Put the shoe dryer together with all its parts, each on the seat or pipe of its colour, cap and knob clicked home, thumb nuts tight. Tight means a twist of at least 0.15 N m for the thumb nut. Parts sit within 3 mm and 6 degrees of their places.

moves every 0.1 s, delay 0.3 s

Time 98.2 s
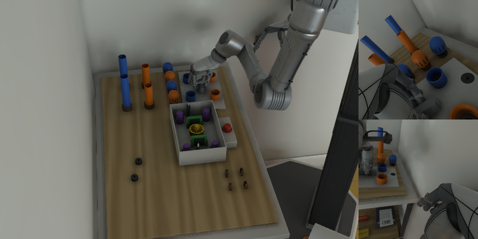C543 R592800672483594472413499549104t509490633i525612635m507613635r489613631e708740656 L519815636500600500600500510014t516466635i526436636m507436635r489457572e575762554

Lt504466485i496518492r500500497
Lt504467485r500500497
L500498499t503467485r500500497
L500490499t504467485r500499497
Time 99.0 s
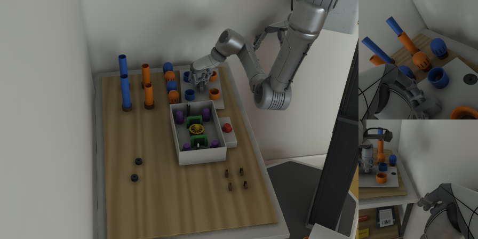C543 R592800672483594472413499549104t509490633i525612635m507613635r489613631e708740656 L519813636500600500600500510009t516464634i527439635m509438635r489456564e575762554

L499452484t504467485r500499499e493499500
L498457474t504467485r500499499e494499492
L497464464500499500500t504467485e495499484
L497474456t504467485e498498475
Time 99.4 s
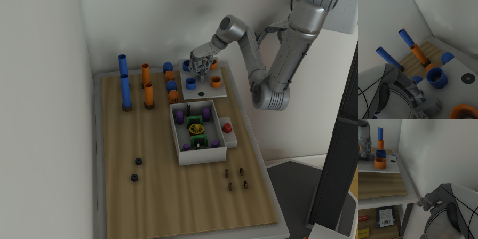C543 R592800672483594472413499549104t509490633i525612635m507613635r489613631e708740656 L519793632500600501599500510009t516464634i526439635m506439635r489455561e572762552

L497484451499499500500t504467485e502497468
L496494449t504467485e505496463
L496501448t504467485e508495459
L497505448500499500500t503467485e510492457
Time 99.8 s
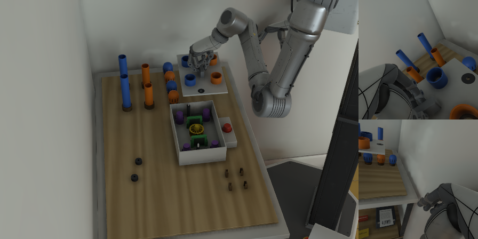C543 R592800672483594472413499549104t509490633i525612635m507613635r489613631e708741656 L517781618500600501599500511009t516464634i526439635m506439635r489454560e572762543

L497506448t503467485e512489457
L497507448499499500500t503467485e513487458
L497509448t503467485e513485459
L497511451500499500500t503467485e514484461
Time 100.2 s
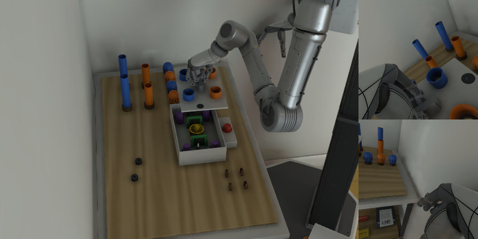C543 R592800672483594472413499549104t509490633i525612635m507613635r489613631e708740656 L516782596500600501599500512009t516464634i526439635m506439635r489454560e577759524

L497512455500499501500t503467485e514484466
L498514466t503467485e511487476
L499515477500499500500t503467485
L500510488500499500500t503467485
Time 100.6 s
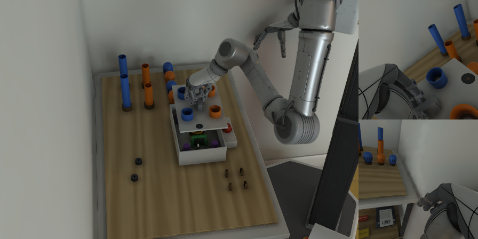C543 R592800672483594472413499549104t509490633i525612635m507613635r489613631e708740656 L514786574501600500599499513009t516464634i526439635m506439635r489454560e584752504

Lt503467485
Lt503467485
Lt503467485
L500501499t503467485
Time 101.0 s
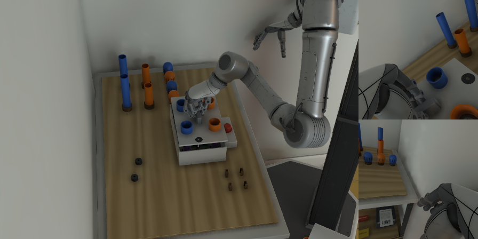C543 R592800672483594472413499549104t509490633i525612635m507613635r489613631e708740656 L513791566500600500599500514009t516464634i526439635m506439635r489454560e589747496

L499505499t503467485
L498509499501499501500t503467485
L499510499t503467485
L500509499t503467485
L501507499t503467485
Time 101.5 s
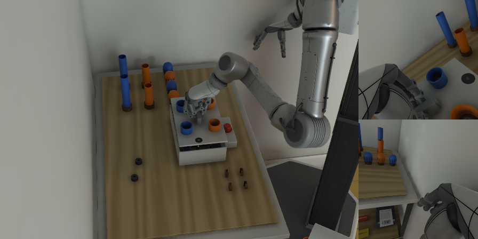C543 R592800672483594472413499549104t509490633i525612635m507613635r489613631e708740656 L513792566500600500599500514009t516464634i526439635m506439635r489454560e589747496

L501507499t503467485
L501507499t502467485
L500505499t502467485
Lt502467485
